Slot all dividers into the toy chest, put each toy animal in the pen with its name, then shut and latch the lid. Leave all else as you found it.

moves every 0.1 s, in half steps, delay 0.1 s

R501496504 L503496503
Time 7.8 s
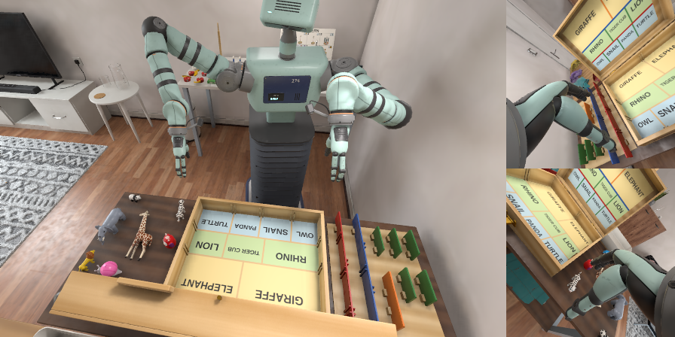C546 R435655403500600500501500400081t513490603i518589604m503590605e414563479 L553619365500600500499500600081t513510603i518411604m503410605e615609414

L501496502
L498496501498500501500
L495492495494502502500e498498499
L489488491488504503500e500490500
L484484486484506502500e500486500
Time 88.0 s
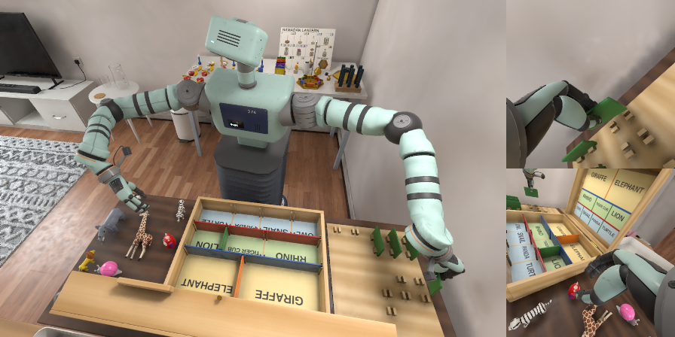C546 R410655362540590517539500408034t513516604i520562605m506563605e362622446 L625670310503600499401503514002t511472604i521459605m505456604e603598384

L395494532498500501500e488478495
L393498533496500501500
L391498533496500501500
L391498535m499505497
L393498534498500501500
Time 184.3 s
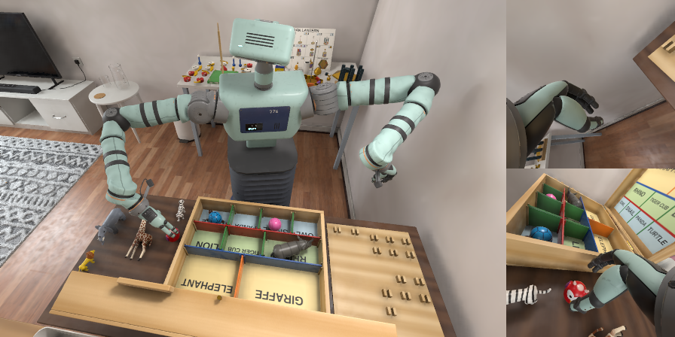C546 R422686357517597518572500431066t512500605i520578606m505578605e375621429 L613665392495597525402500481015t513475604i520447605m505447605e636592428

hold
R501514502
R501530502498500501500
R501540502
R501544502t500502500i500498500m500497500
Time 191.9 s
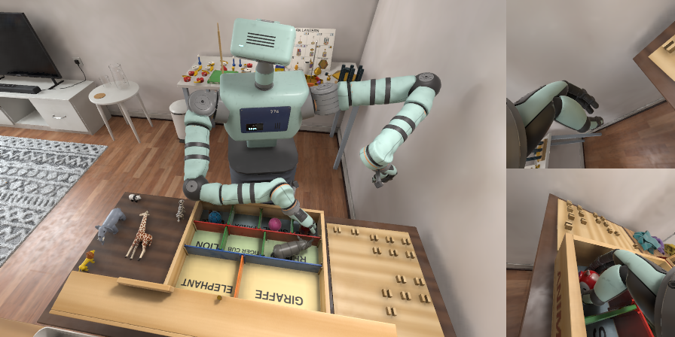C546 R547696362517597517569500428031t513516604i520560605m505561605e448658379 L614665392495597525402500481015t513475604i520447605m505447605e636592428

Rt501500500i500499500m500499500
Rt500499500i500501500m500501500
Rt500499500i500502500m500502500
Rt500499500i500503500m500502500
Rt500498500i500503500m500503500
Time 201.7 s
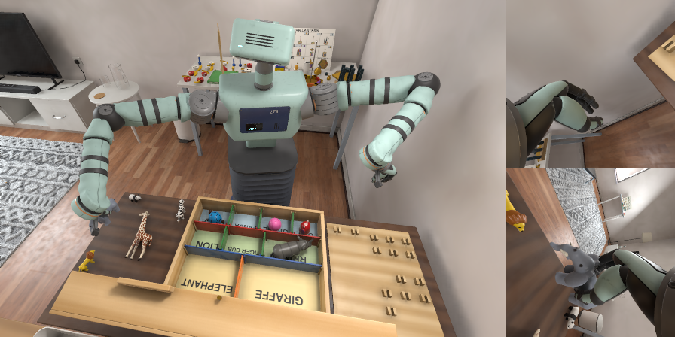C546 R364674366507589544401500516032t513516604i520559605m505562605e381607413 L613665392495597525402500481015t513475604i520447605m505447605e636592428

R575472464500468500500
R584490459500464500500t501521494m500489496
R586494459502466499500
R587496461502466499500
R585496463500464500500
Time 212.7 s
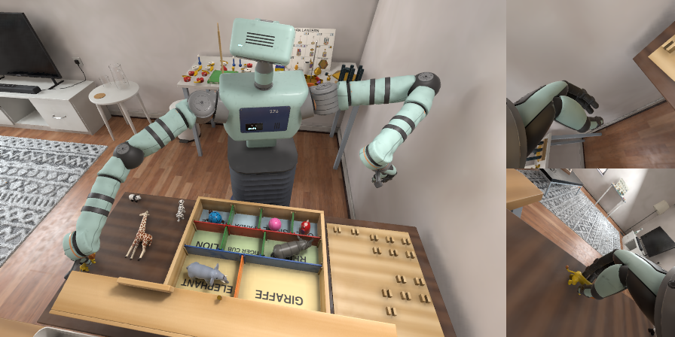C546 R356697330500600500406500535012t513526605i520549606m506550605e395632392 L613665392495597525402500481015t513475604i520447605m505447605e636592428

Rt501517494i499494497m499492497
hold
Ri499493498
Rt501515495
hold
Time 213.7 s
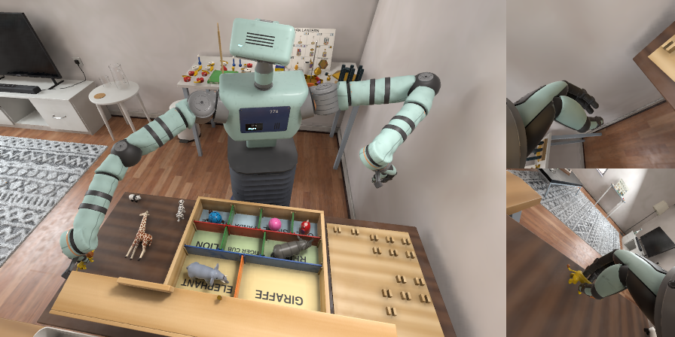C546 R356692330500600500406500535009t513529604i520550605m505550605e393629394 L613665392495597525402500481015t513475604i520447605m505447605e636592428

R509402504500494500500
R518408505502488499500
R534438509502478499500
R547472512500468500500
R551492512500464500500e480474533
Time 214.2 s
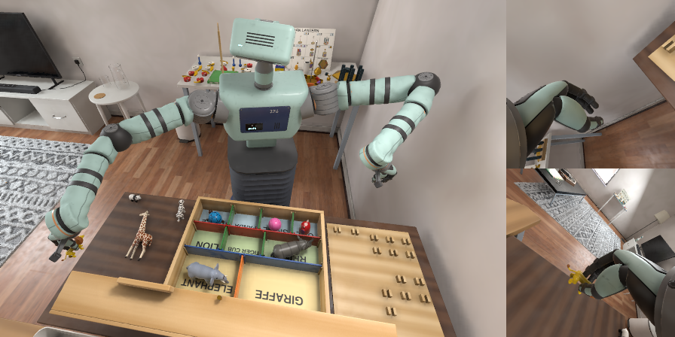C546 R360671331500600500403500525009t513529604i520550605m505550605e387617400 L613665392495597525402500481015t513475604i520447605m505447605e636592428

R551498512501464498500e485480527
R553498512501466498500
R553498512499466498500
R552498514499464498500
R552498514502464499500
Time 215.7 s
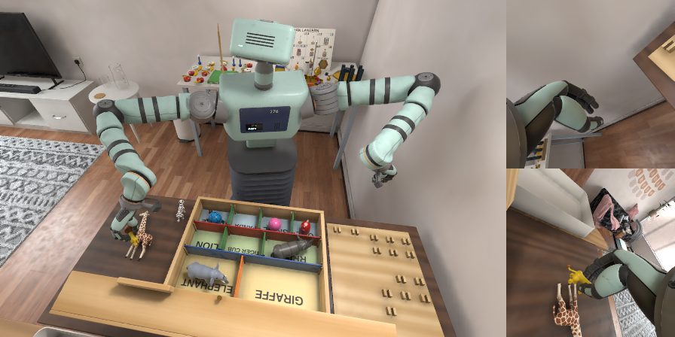C546 R403670340500600500429500430009t513529604i520550605m505550605e379607418 L613665392495597525402500481015t513475604i520447605m505447605e636592428

R551496511500466500500
R551498512501464498500
R549498513501464498500
R549496513500464500500
R551496512500466500500
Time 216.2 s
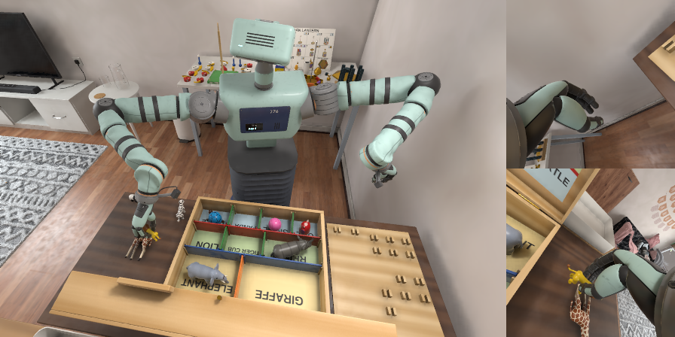C546 R417670343500600501457500410009t513529604i520550605m505550605e379606419 L613665392495597525402500481015t513475604i520447605m505447605e636592428

R551498512499466498500
R551498512499464498500
R551496512500464500500
R549496511500464500500
R549498513499464498500
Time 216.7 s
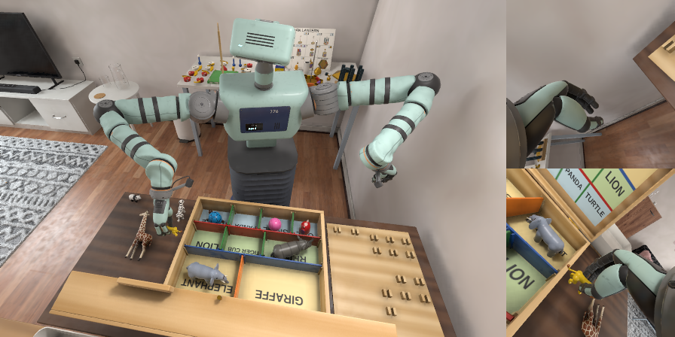C546 R431670346499600500489500401009t513529604i520550605m505550605e379608417 L613665392495597525402500481015t513475604i520447605m505447605e636592428

R551498512499466498500
R551496512502466499500
R551496512502464499500
R551498512499464498500
R549502511499466498500t501514495i498492497e507508479
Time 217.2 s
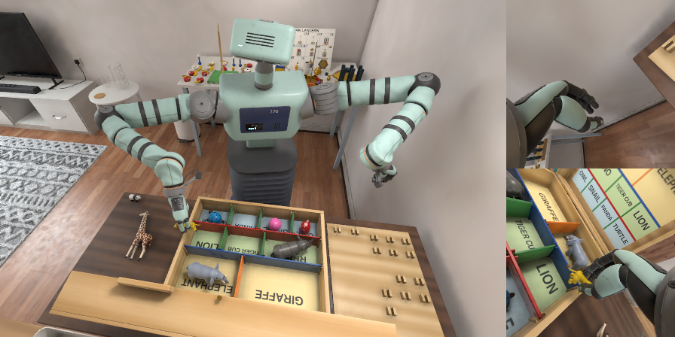C546 R444670349499600501520501402009t513529604i520550605m505550605e380611414 L613665392495597525402500481015t513475604i520447605m505447605e636592428

R547510512500468500500e511516474
R534532509500476500500
R519554507499486498500
R507568504
R501568502500498500500
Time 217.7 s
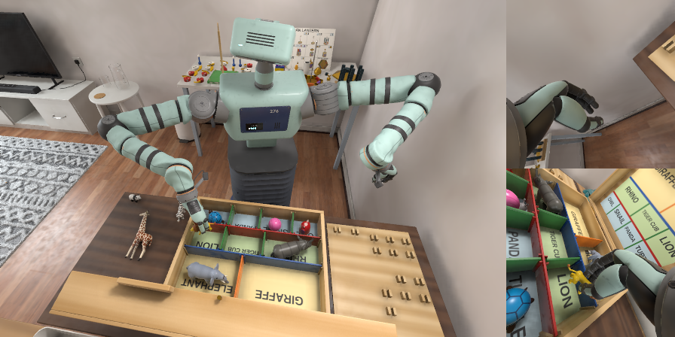C546 R456677351500600500547500412009t513528604i519549605m505550605e382618408 L613665392495597525402500481015t513475604i520447605m505447605e636592428

R499558502
R499546502
R501534504
R501524504
R499512502
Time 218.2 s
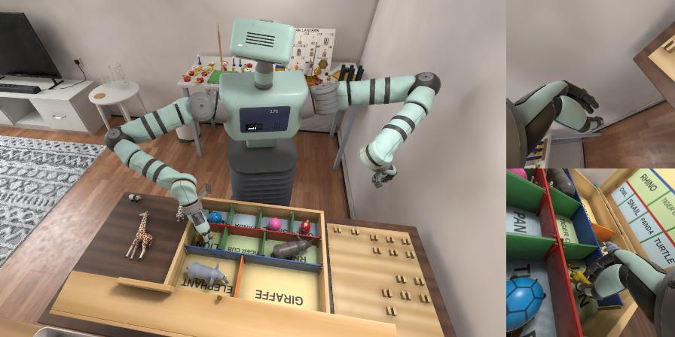C546 R456692351500600500548501412009t513528604i519549605m505549605e383628408 L613665392495597525402500481015t513475604i520447605m505447605e636592428

hold
hold
Rt500511497i499495498m500494498
Rt500504499i500498499m500498499
Rt500499500i500501500m500501500
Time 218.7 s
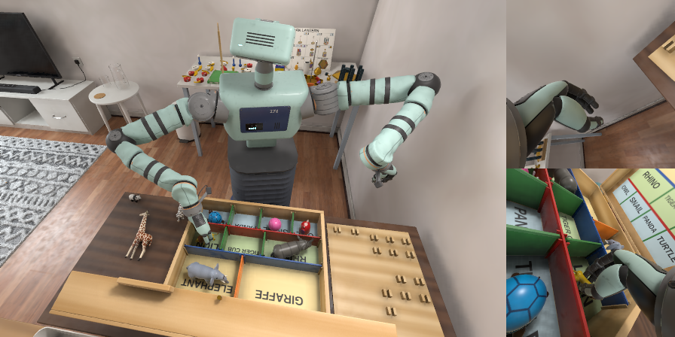C546 R456695351500600500548500412009t513528604i519549605m505549605e384629408 L613665392495597525402500481015t513475604i520447605m505447605e636592428

Rt500499500
Rt500499500i500502500m500502500
Rt500498500i500503500m500503500
Rt500495500i500506500m500506500
hold
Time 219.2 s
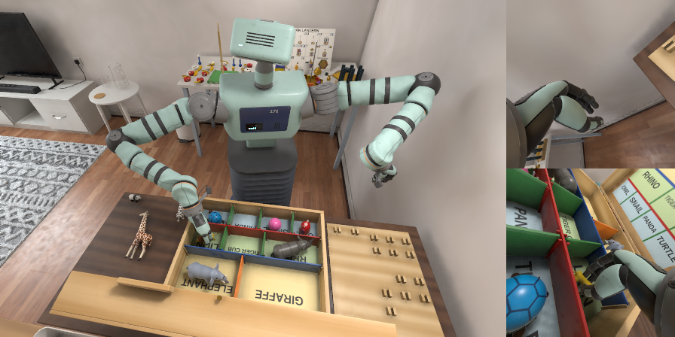C546 R456695351500600500548500412013t513526605i519551605m505552606e384629408 L613665392495597525402500481015t513475604i520447605m505447605e636592428

hold
hold
R501494502i501500500
R501474502
R501452502t500498499i500502500m500502499
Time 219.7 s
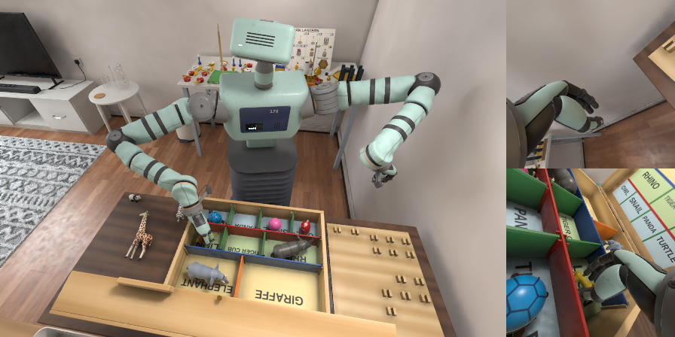C546 R456695351500600500548500412023t513521605i520557605m505557606e384629408 L613665392495597525402500481015t513475604i520447605m505447605e636592428

R501438502t500493499i500508500m500507499
R495430504t500488500i500512500m500512500
R473430516501506496500i500510500
R451438531502512491500
R425462544502518487500
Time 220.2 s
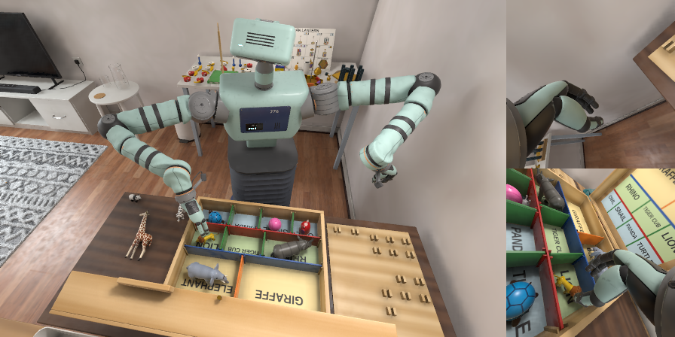C546 R452677353502600500545499411045t513511605i520568605m505568605e381617411 L613665392495597525402500481015t513475604i520447605m505447605e636592428

R407488553502522485500
R402498557502524485500
R402500557504524484500
R404500556504522484500
R404498558502522485500
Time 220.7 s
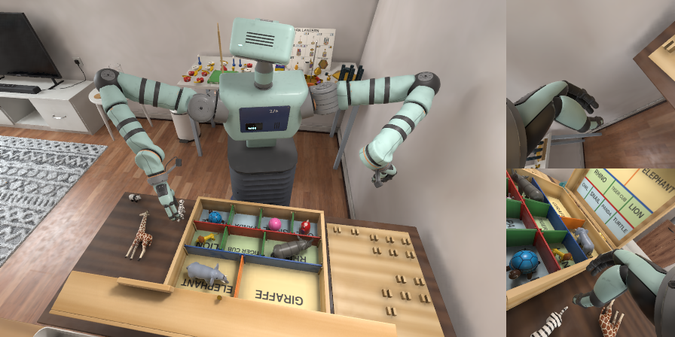C546 R430674366515599500527496404048t513509605i520569605m505569605e380590436 L613665392495597525402500481015t513475604i520447605m505447605e636592428

R404498558502524485500
R402500559504524484500e527460538
R402502559504522486500e527462515
R404500558502522487500
R406500558502524485500
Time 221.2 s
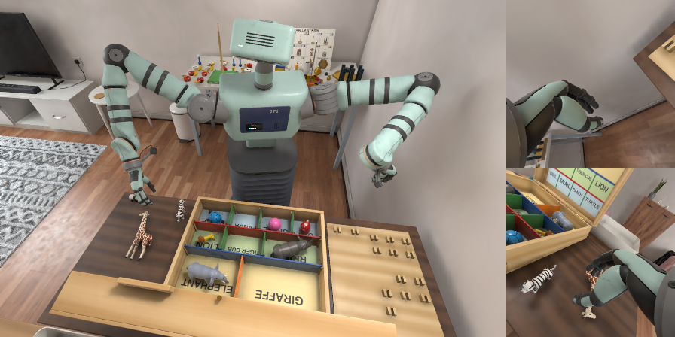C546 R400674383530595497503496400048t513509605i520569605m505569605e387575450 L613665392495597525402500481015t513475604i520447605m505447605e636592428

R404502556504524484500
R406508556504522484500
R411520554502522485500
R431542542501518489500
R452562528500512494500
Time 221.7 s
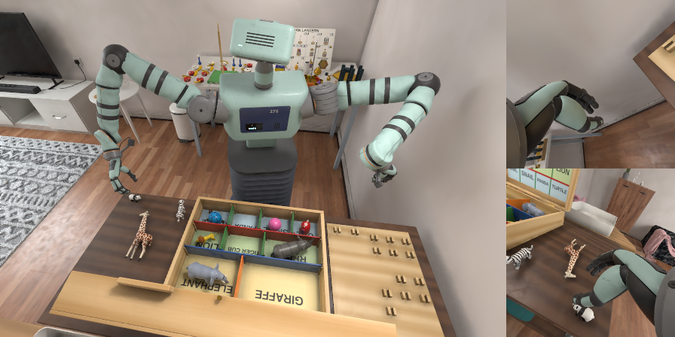C546 R375678398543590491481499402048t513509605i520569605m505569605e387575448 L613665392495597525402500481015t513475604i520447605m505447605e636592428

R475560515
R493546506
R502524501
hold
hold
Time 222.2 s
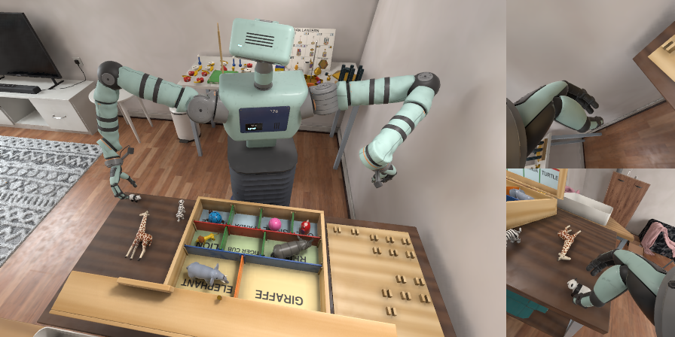C546 R370690401544589489477500403048t513509605i520569605m505569605e381586444 L613665392495597525402500481015t513475604i520447605m505447605e636592428

hold
R502516499502502499500
R503534497502504499500t500504500i500497500m500497500
R502536499500504500500i500499500m500499500
R500530500t500508499i500497500m500497499
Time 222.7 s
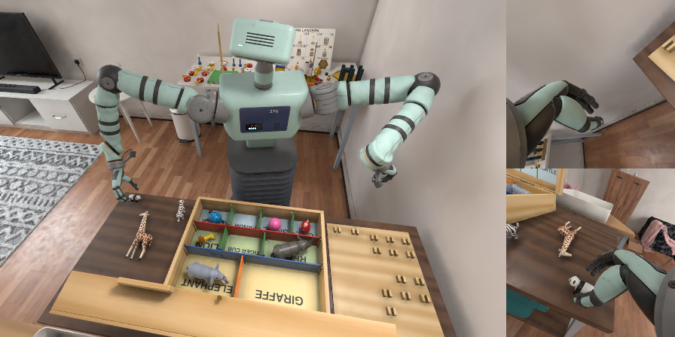C546 R371695400544589489475501403045t513511605i520568605m505568605e379589442 L613665392495597525402500481015t513475604i520447605m505447605e636592428

R502516501t500503500i500496500m500496500
Rt500505500i500497500m500497500
Rt500499500
R501498502t500503500i500498500m500499500
Rt500508498i500495499m500496499
Rt500504500i500496500m500495500
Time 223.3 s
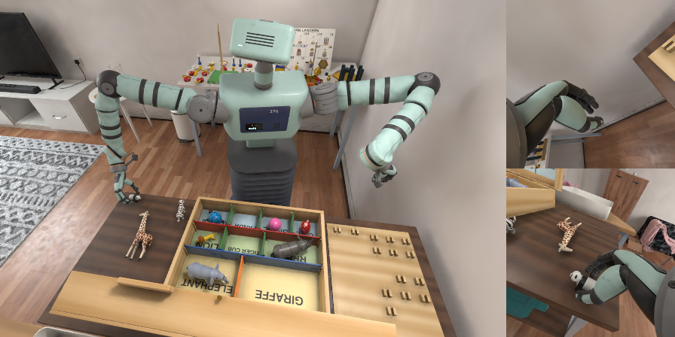C546 R371698400544589489475500403036t513516604i520564605m505564605e378593440 L613665392495597525402500481015t513475604i520447605m505447605e636592428

Rt500503500i500496500
Rt500501501i500497501m500496501
Rt500502500i500496500m500495500
Rt500503500i500495500m500495500
Rt500504500i500494500m500495500
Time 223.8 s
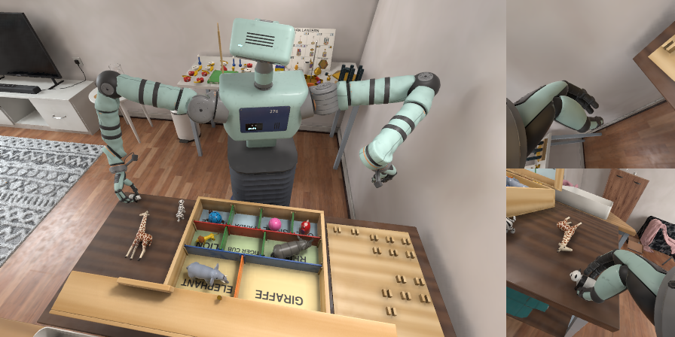C546 R371698400544589489475500403024t513522604i520558605m505558605e378593440 L613665392495597525402500481015t513475604i520447605m505447605e636592428

Ri500495500m500495500
Rt500499500i500495500m500499500
Rt500502499i500499499m500498499
Rt500508498i499497499m500496498
Rt501515496i499495498m500494497
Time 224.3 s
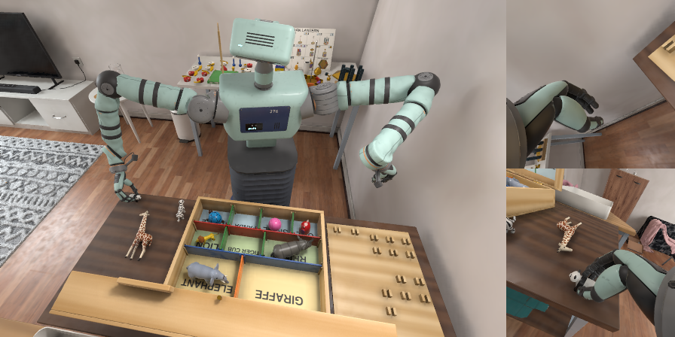C546 R371698400544589489475500403018t513523605i520552606m505554606e378593440 L613665392495597525402500481015t513475604i520447605m505447605e636592428

Rt501515495i499494498m500493497
Rt501514496i499493498
hold
hold
R501476502
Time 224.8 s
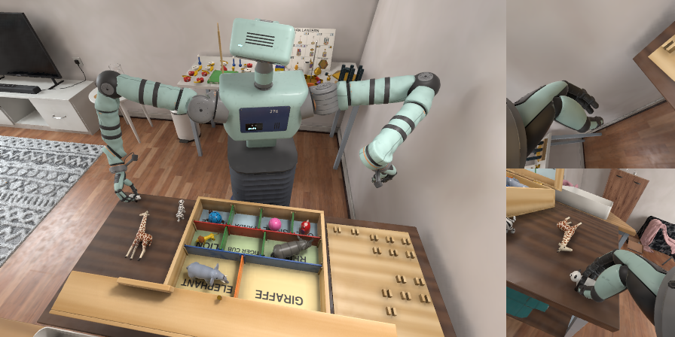C546 R371698400544589489475500403015t513525604i520552605m506553605e378593440 L613665392495597525402500481015t513475604i520447605m505447605e636592428

R501452502
R502430501
R504414501
R511404495500496500500
R525408487499490498500
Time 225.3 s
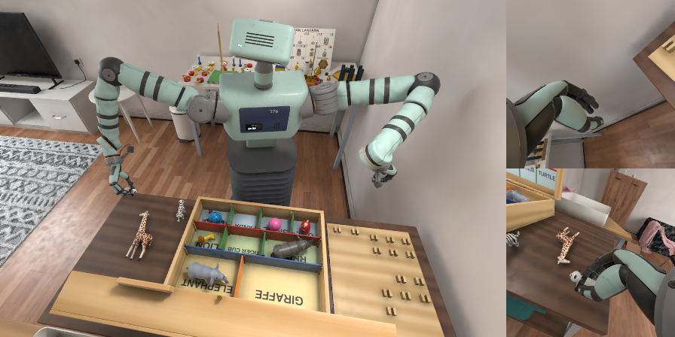C546 R371685400544589489475500403015t513525604i520552605m506553605e383582445 L613665392495597525402500481015t513475604i520447605m505447605e635592428

R551438469499480498500e529462513
R576470451499470498500
R586488444499466498500
R589494446499464498500
R590496445498464499500
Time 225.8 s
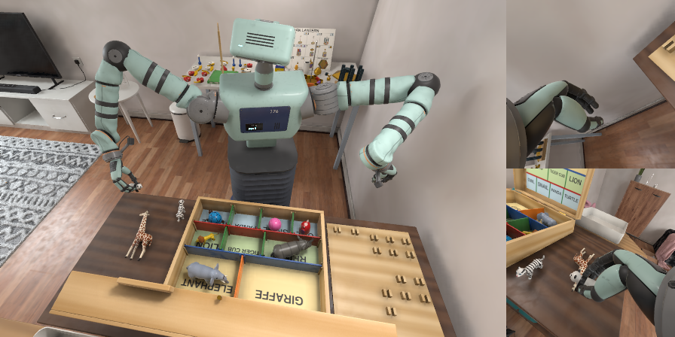C546 R384671392545589497492501400015t513525604i520552605m506553605e390573447 L613665392495597525402500481015t513475604i520447605m505447605e636592428

R592498445498464499500
R592498445500464500500
R592496445500466500500
R593496447499466498500
R588498452499466498500
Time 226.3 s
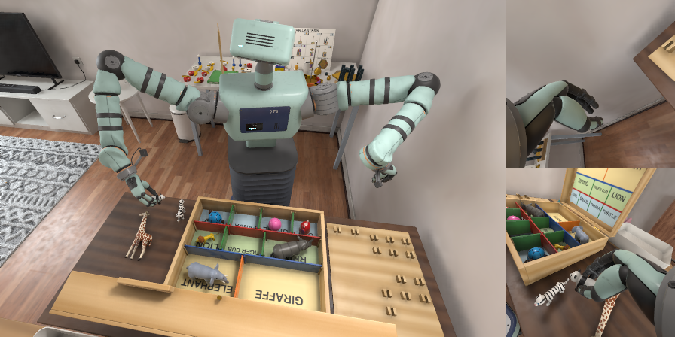C546 R410671377543589513527501404015t513525604i520552605m506553605e387577438 L613665392495597525402500481015t513475604i520447605m505447605e636592428

R568498468498474499500
R548496484498482499500e482538487
R541496492499486498500e479542493
R543496496499484496500e470566502
R543496496499484498500
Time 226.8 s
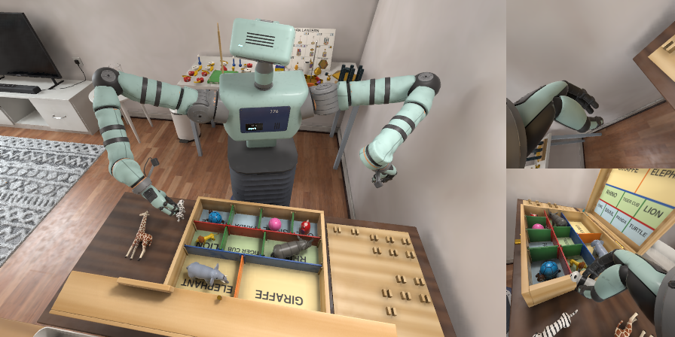C546 R430671367539589524551501414015t513525604i520552605m506553605e382588430 L613665392495597525402500481015t513475604i520447605m505447605e636592428

R549496496498484501500
R560496500498480501500
R576496503500474500500
R589498506500470500500
R598498508498466501500
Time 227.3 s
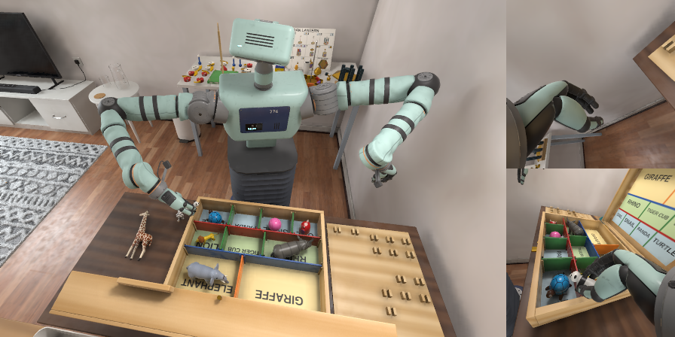C546 R446671367534589531567500426015t513525604i520552605m506553605e375614428 L613665392495597525402500481015t513475604i520447605m505447605e636592428

R602496508498464501500
R600496509500466500500
R600496509500466500500
R598498509498466499500
R594504509498468499500
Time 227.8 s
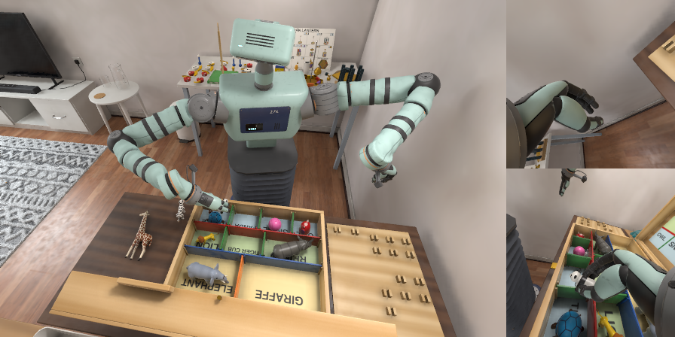C546 R470671369523589540586501449015t513525604i520552605m506553605e385632406 L613665392495597525402500481015t513475604i520447605m505447605e636592428

R579518507499474498500
R549540505499484498500
R520558505500492500500
R505566503
R499564502498500499500
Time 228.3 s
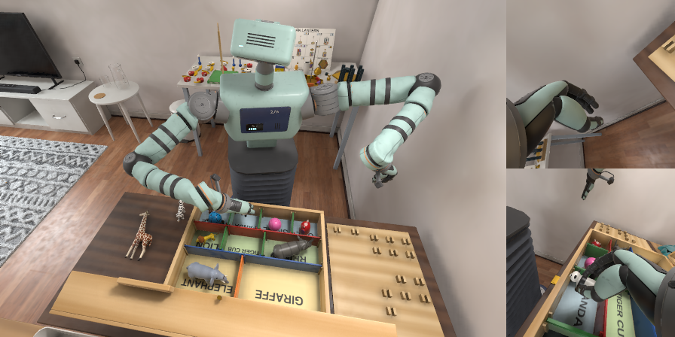C546 R491680370512589545596501472015t513525604i520552605m506553605e399643392 L614665392495597525402500481015t513475604i520447605m505447605e636592428

R499554502
R499544502
R498532501
R498518501
R499508502
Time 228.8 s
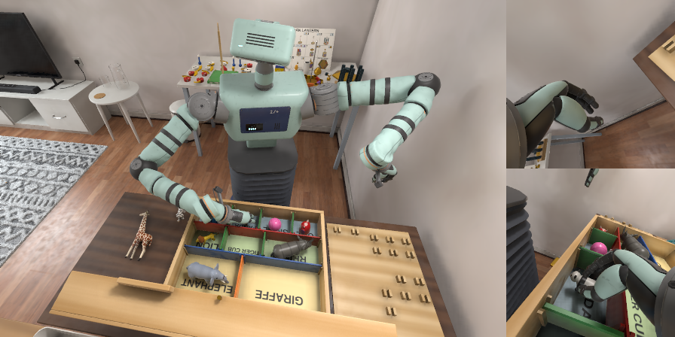C546 R491694370513589544596500472015t513525604i520552605m506553605e401650394 L613665392495597525402500481015t513475604i520447605m505447605e636592428

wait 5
R498496501
hold
hold
Rt501512496i500495498m499494498
Rt500505499i500498499m500498499
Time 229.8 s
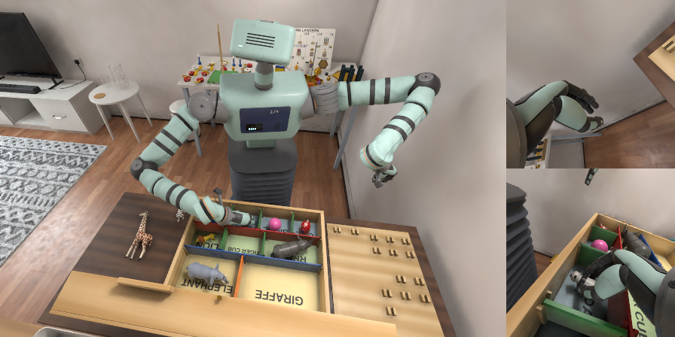C546 R490696370513589544596500472015t513525604i520552605m506553605e401650395 L613665392495597525402500481015t513475604i520447605m505447605e636592428

Rt500499500i500501500m500501500
hold
Rt500498500i499502500m500501500
Rt500498500i500502500m500502500
Rt500496500i500505500m500505500
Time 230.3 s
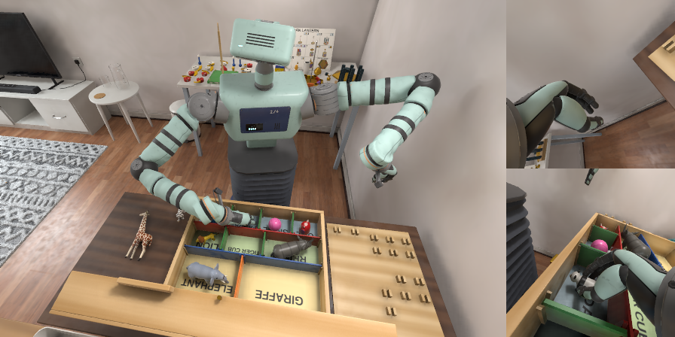C546 R490696370513589544596500472018t513523604i520553605m506555605e401650395 L613665392495597525402500481015t513475604i520447605m505447605e636592428

Rt500495500i500506500m500505500
Rt500497500i500505500m500504500
Rt500498500
hold
R499482502
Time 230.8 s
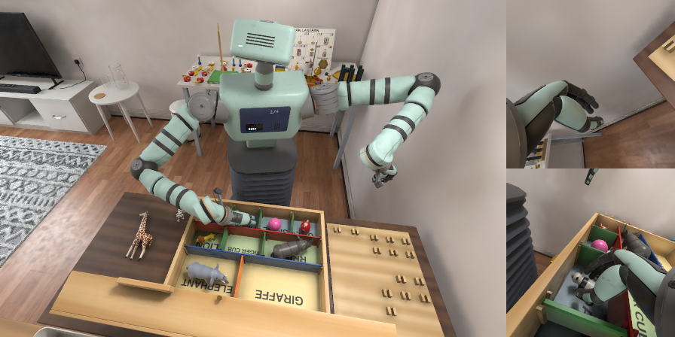C546 R490696370513589544596500472028t513519604i520560605m506560605e401650395 L613665392495597525402500481015t513475604i520447605m505447605e636592428

R499460502
R499444502
R498436501t500498500i500502500m500502500
R490430503t500493500i500507500m500507500
R477428507498498501500
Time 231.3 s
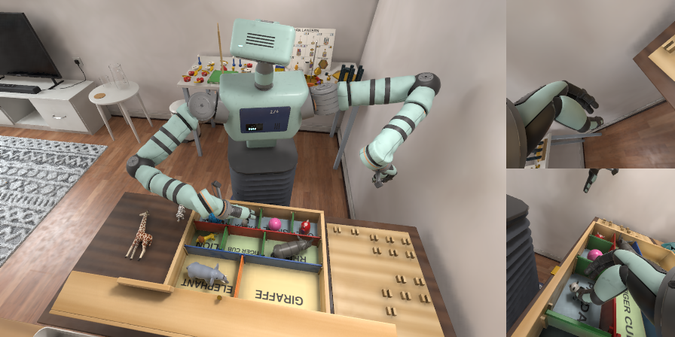C546 R490685370513589543596500472030t513518604i520561605m506561605e399645393 L613665392495597525402500481015t513475604i520447605m505447605e636592428

R449448512496492501500
R418472517494488500500
R402488520492486500500
R397496519490486503500
R399498518490486503500
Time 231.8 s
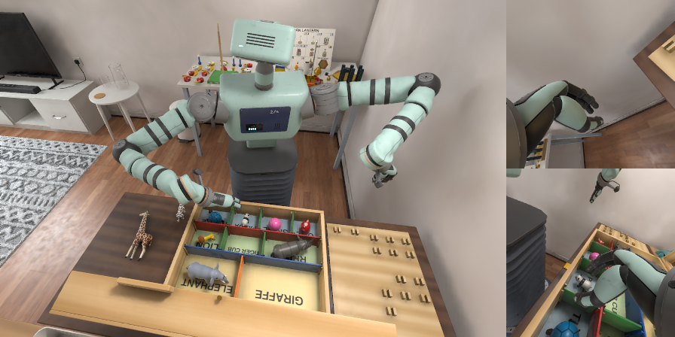C546 R474674373509592539598499479043t513512604i520567605m506567605e388634402 L613665392495597525402500481015t513475604i520447605m505447605e636592428

R399498518490486503500
R400498520492486502500
R398500521492486502500
R398502521490486503500
R400504520490486503500
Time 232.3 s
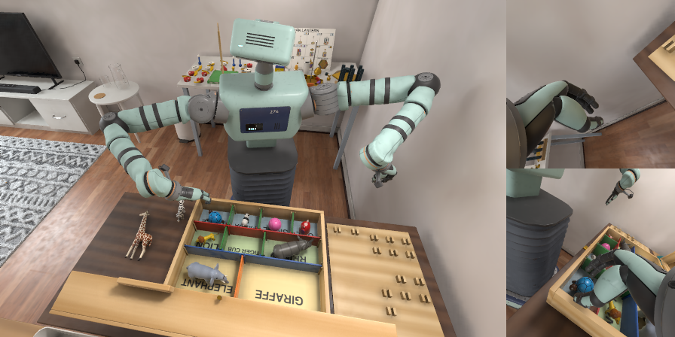C546 R446674378504595531600499491043t513511604i520567605m506567605e377618420 L613665392495597525402500481015t513475604i520447605m505447605e636592428

R415520516492488502500
R435540512494490502500
R461546509
R483540505
R495524504
